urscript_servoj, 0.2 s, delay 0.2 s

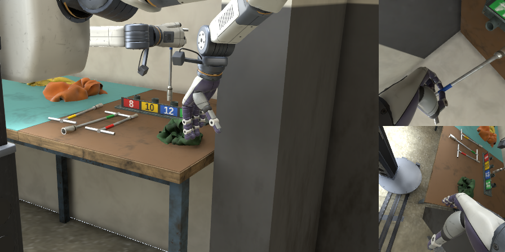R joints -15 102 -16 139 78 -47 -18, 286 -327 102, -13 -37 -92, 35 85 -39, 96, tips 15 -12 123, 21 106 124, 4 106 125, -13 107 122, -28 104 102. L joints 65 14 -84 100 -21 -80 -4, 647 -10 271, 84 55 -4, -55 84 2, 0, tips 18 -36 105, 19 -54 108, 6 -45 62, -10 -43 56, -22 -42 51. Torso joints 724. Camera -650 -816 439, 83 47 -29, 50 -87 3
servoj([-0.2538, 1.7862, -0.2846, 2.4175, 1.3531, -0.8156, -0.3087]) # right
rq_move(0) # right
set_thumb([0.015, -0.012, 0.123]) # right
set_index([0.021, 0.106, 0.124]) # right
set_middle([0.004, 0.106, 0.125]) # right
set_ring([-0.013, 0.107, 0.122]) # right
set_little([-0.028, 0.104, 0.102]) # right
servoj([1.1305, 0.2403, -1.4594, 1.7392, -0.3606, -1.3971, -0.0705]) # left
rq_move(255) # left
set_thumb([0.018, -0.036, 0.105]) # left
set_index([0.019, -0.054, 0.108]) # left
set_middle([0.006, -0.045, 0.062]) # left
set_ring([-0.010, -0.043, 0.056]) # left
set_little([-0.022, -0.042, 0.051]) # left
set_torso([0.724])

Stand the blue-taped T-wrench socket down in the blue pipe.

servoj([-0.2526, 1.7876, -0.2876, 2.4182, 1.3521, -0.8131, -0.3079]) # right
servoj([1.1551, 0.2410, -1.4399, 1.6315, -0.3207, -1.2818, -0.0584]) # left
set_thumb([0.020, -0.052, 0.096]) # left
set_index([0.023, -0.037, 0.095]) # left
set_middle([0.006, -0.046, 0.062]) # left
set_little([-0.021, -0.042, 0.051]) # left
